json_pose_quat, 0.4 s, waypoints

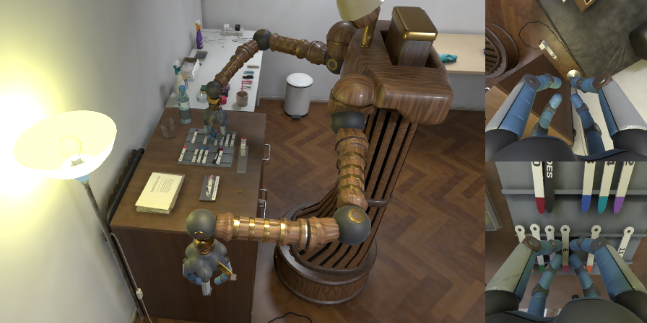R 663 -131 877, 0 0 -100, 73 -68 0, 26, tips 0 -23 179, 23 0 179, 0 23 179, -23 0 178. L 502 780 1017, 0 0 -100, -17 99 0, 33, tips 0 26 179, 26 0 179, 0 -26 178, -27 0 179. Base. Camera 311 1361 2062, 10 -74 -67, -99 -14 0
{"right": {"position": [0.663, -0.131, 0.877], "rotation": [0.002, -0.918, -0.397, -0.001], "gripper": 0.026, "thumb": [0.000, -0.023, 0.179], "index": [0.023, 0.000, 0.179], "middle": [0.000, 0.023, 0.179], "ring": [-0.023, 0.000, 0.178]}, "left": {"position": [0.502, 0.780, 1.017], "rotation": [0.002, 0.086, -0.996, 0.001], "gripper": 0.033, "thumb": [0.000, 0.026, 0.179], "index": [0.026, 0.000, 0.179], "middle": [0.000, -0.026, 0.178], "ring": [-0.027, 0.000, 0.179]}, "base": [0.000, 0.000, 0.000]}

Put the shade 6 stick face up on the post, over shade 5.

{"right": {"position": [0.663, -0.131, 0.875], "rotation": [0.002, -0.918, -0.397, 0.002], "gripper": 0.023, "thumb": [0.000, -0.020, 0.179], "index": [0.021, 0.000, 0.179], "middle": [0.000, 0.021, 0.179], "ring": [-0.021, 0.000, 0.179]}, "left": {"position": [0.502, 0.780, 1.018], "rotation": [0.002, 0.082, -0.997, 0.001], "gripper": 0.032, "thumb": [0.000, 0.025, 0.178], "index": [0.026, -0.001, 0.179]}}
